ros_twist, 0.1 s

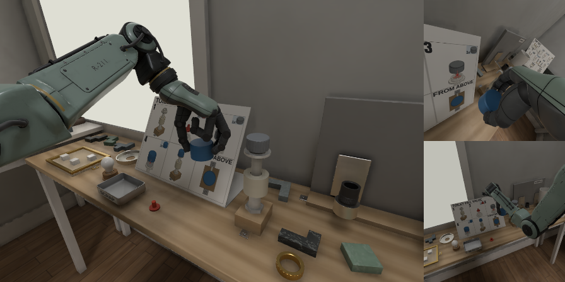R 614 134 205, 0 0 -100, 64 -77 0, 52, tips 20 20 149, 31 91 150, 8 90 150, -13 52 67. Base. Camera 298 -230 416, 64 67 -38, 71 -70 -4

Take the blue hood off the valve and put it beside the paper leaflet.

twist: {linear: {x: -0.042, y: 0.073, z: -0.221}, angular: {x: 0.01, y: 0.04, z: -0.43}}
gripper: {position: 0.037}
thumb: {thumb_x: 0.000, thumb_y: 0.000, thumb_z: 0.000}
index: {index_x: 0.000, index_y: 0.000, index_z: 0.000}
middle: {middle_x: 0.000, middle_y: 0.000, middle_z: 0.000}
ring: {ring_x: 0.000, ring_y: 0.000, ring_z: 0.000}
cmd_vel: {linear: {x: 0.000, y: 0.000}, angular: {z: 0.00}}
